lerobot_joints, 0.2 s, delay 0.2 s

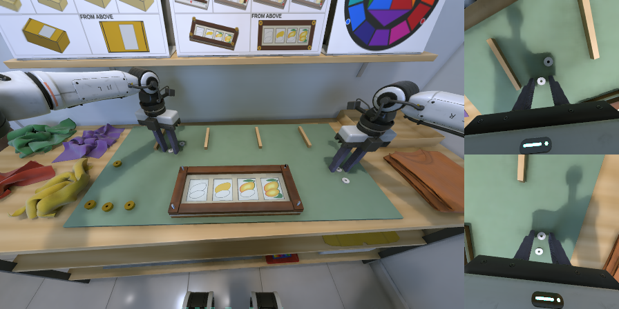R joints 96 59 -101 88 -87 84 26, 497 -377 21, 0 0 -100, 3 -100 0, 38. L joints 101 28 -115 62 -72 77 17, 591 244 21, 0 0 -100, -23 -97 0, 38. Torso joints 273. Base. Head 0 46. Camera 151 0 443, 70 0 -72, 0 -100 0
{"right_j1.pos": 95.6, "right_j2.pos": 59.4, "right_j3.pos": -101.0, "right_j4.pos": 87.7, "right_j5.pos": -87.1, "right_j6.pos": 84.0, "right_j7.pos": 26.3, "right_grip.pos": 30, "left_j1.pos": 100.5, "left_j2.pos": 28.4, "left_j3.pos": -114.9, "left_j4.pos": 62.4, "left_j5.pos": -72.3, "left_j6.pos": 77.5, "left_j7.pos": 16.5, "left_grip.pos": 30, "t1.pos": 272.9, "forward.pos": 0.0, "left.pos": 0.0, "turn_left.pos": 0.0, "pan.pos": 0.1, "tilt.pos": 45.7}

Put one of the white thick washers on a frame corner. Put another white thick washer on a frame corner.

{"right_j1.pos": 95.7, "right_j2.pos": 59.4, "right_j3.pos": -101.0, "right_j4.pos": 87.7, "right_j5.pos": -87.1, "right_j6.pos": 84.1, "right_j7.pos": 26.3, "right_grip.pos": 22, "left_j1.pos": 100.5, "left_j2.pos": 28.4, "left_j3.pos": -114.8, "left_j4.pos": 62.4, "left_j5.pos": -72.3, "left_j6.pos": 77.5, "left_j7.pos": 16.5, "left_grip.pos": 27, "t1.pos": 272.8, "forward.pos": -0.2, "left.pos": 0.0, "turn_left.pos": 0.0, "pan.pos": 0.0, "tilt.pos": 45.7}
